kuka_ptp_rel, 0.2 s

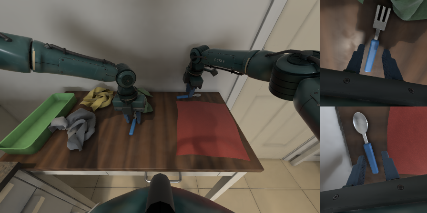R joints 97 15 -113 48 -75 71 -68, 652 -151 893, 16 2 -99, -97 -16 -16, 32. L joints 112 24 -127 96 110 -62 58, 474 113 877, 1 0 -100, -4 -100 0, 35. Torso joints 343. Base. Head 0 42. Camera 113 0 1278, 74 0 -67, 0 -100 0

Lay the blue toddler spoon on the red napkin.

R: PTP_REL {A1 -0.10, A2 -0.11, A3 0.02, A4 -0.25, A5 0.01, A6 -0.01, A7 -0.13}
